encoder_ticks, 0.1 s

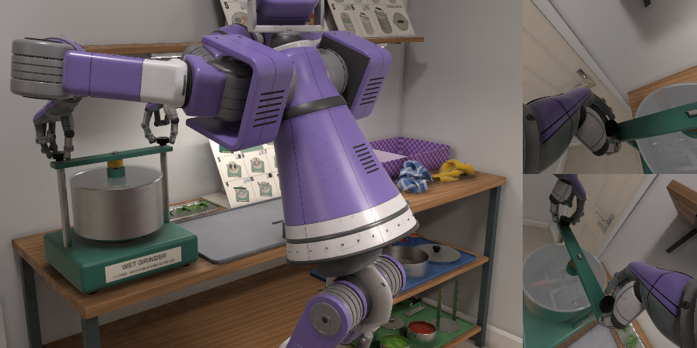R joints 131 34 -110 120 65 -60 73, 468 -20 315, 0 -1 -100, 93 38 0, 37, tips 15 20 125, 24 72 125, 6 73 125, -10 40 65. L joints 127 61 -108 113 64 -65 64, 527 241 315, -1 -1 -100, -100 -8 1, 37, tips 14 -21 124, 24 -73 126, 6 -73 125, -10 -40 65. Torso joints 481. Base. Camera -653 978 610, 60 -76 -26, -78 -62 0
3536,2433,795,3408,2788,1369,2883,37,15,20,125,24,72,125,6,73,125,-10,40,65,3494,2739,821,3331,2782,1307,2777,37,14,-21,124,24,-73,126,6,-73,125,-10,-40,65,481,0,0,2048

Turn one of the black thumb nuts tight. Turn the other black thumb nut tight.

3531,2483,779,3355,2955,1545,2474,37,15,20,125,24,72,125,6,73,125,-10,40,66,3485,2656,825,3321,2740,1119,3079,37,14,-20,124,24,-73,126,6,-73,125,-10,-40,65,481,0,0,2048
